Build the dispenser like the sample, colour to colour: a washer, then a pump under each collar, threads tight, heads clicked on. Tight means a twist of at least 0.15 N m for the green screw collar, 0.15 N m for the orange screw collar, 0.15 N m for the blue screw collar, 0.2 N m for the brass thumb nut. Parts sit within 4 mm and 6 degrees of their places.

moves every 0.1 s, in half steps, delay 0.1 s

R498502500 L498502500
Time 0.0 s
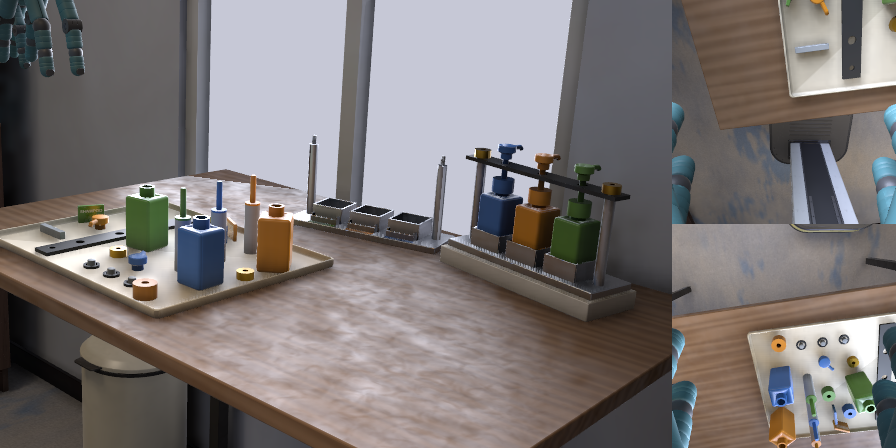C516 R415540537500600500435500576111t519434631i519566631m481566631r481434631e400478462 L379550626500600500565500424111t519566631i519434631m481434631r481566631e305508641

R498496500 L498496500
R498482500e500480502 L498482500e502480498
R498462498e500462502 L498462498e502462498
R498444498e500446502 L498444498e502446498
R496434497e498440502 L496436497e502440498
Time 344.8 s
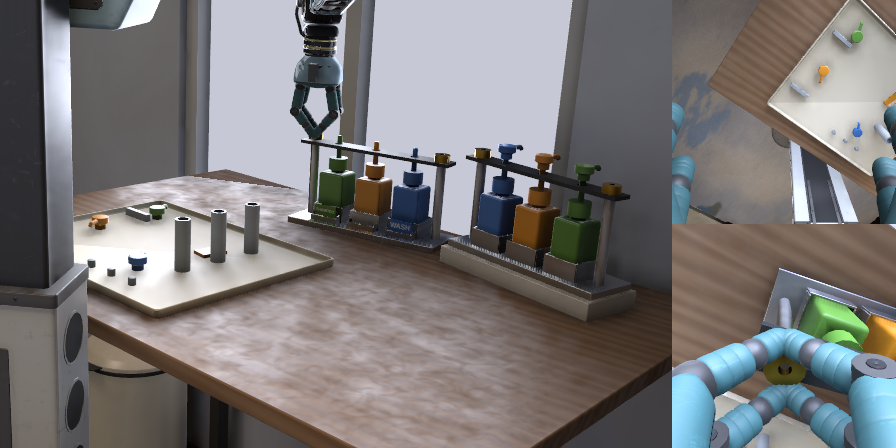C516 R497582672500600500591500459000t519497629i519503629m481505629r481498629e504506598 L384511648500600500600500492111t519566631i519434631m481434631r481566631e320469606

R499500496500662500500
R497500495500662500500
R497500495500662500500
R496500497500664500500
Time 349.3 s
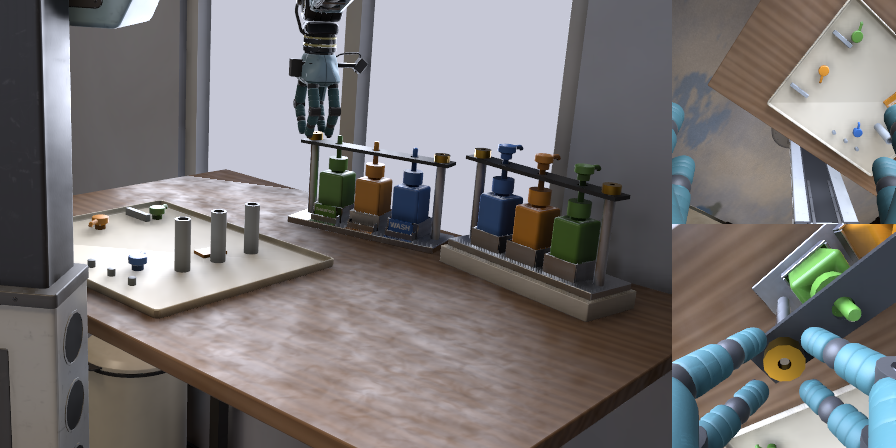C516 R497581672500600499555499416019t519482631i519518631m481518631r481482631e504506598 L384511648500600500600500492111t519566631i519434631m481434631r481566631e320468606

R499500496502336500500
R498500498500336500500
R500500498500338500500
R500502498500338500500
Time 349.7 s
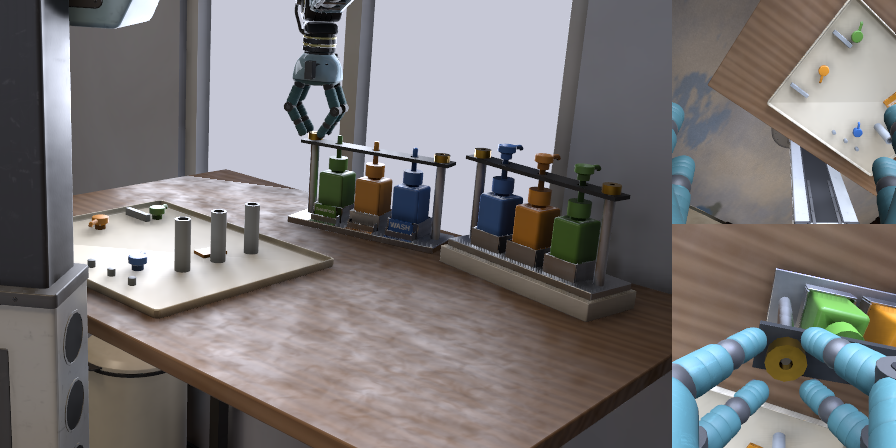C516 R497581672500600500600500491019t519482631i519518631m481518631r481482631e504506598 L384511648500600500600500492111t519566631i519434631m481434631r481566631e320468606

R499502496500338500500
R499502496500336500500
R499502496500336500500
R501504496500336500500
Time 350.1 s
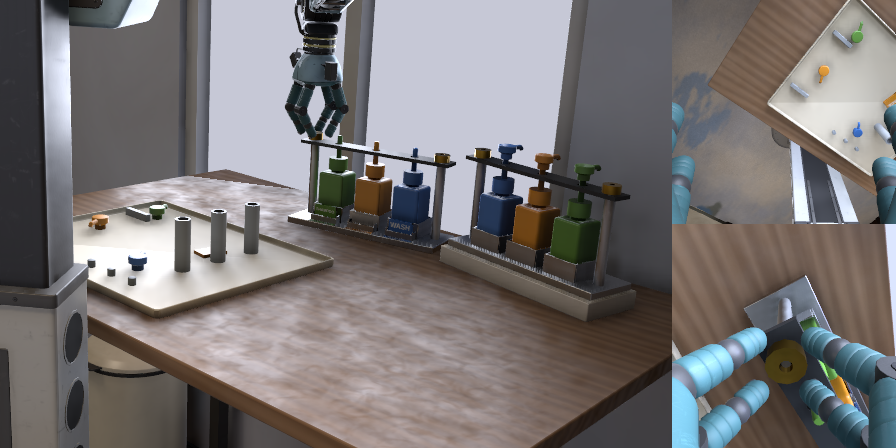C516 R497581672500600500570500571019t519482631i519518631m481518631r481482631e504506598 L384511648500600500600500492111t519566631i519434631m481434631r481566631e320468606

R500506498500336500500
R498506498500364500500
R498504498500412500500
R499502496500456500500
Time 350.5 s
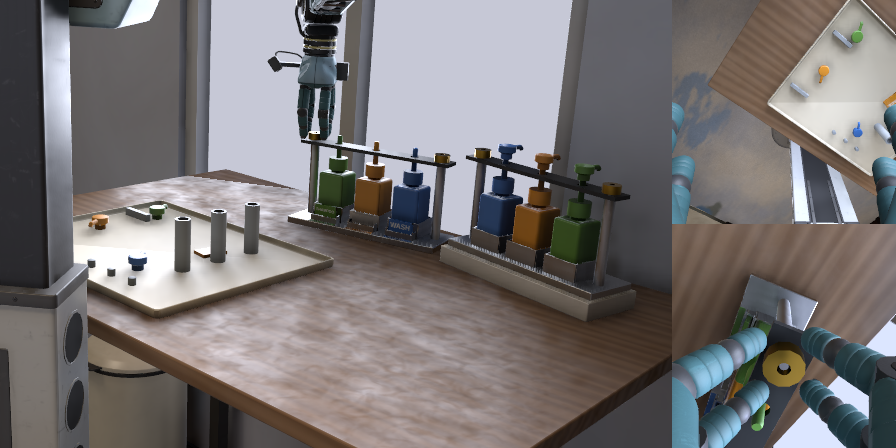C516 R497582672500600500500500600019t519482631i519518631m481518631r481482631e504506598 L384511648500600500600500492111t519566631i519434631m481434631r481566631e320468606

hold
hold
hold
Rt500505500i500495500m500494500r500505500
hold
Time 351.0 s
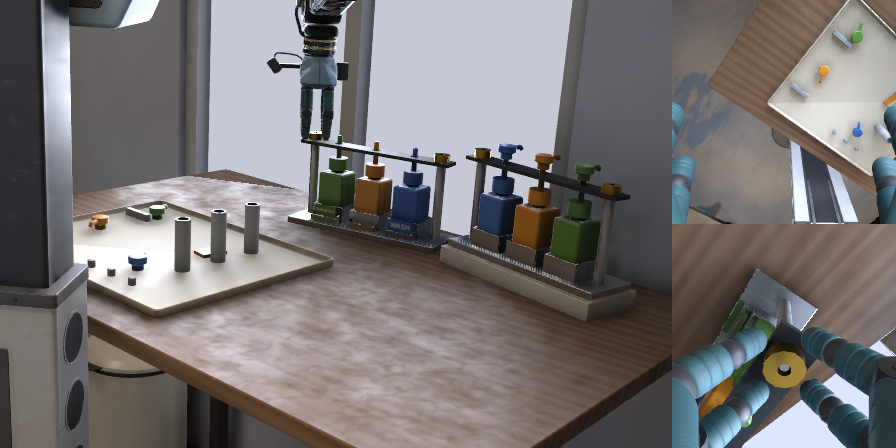C516 R497582672500600500493500600019t519483631i519518631m481518631r481482631e504506598 L384511648500600500600500492111t519566631i519434631m481434631r481566631e320468606

Rt500505500i500495500r500505500
Rt500505500i500495500m500494500r500505500
Rt500505500i500495500m500494500r500505500
Rt500505500i500495500m500494500r500505500
